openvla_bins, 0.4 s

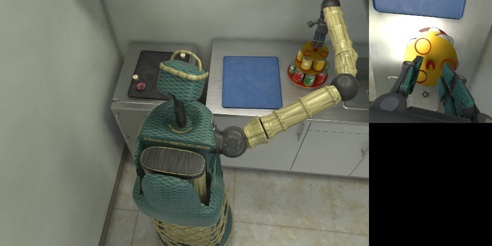R 732 -447 1822, 7 55 83, 29 -81 51, 42. Base. Camera 1602, -8 -55 -83

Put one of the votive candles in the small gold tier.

86 108 111 129 130 131 97 128 128 128
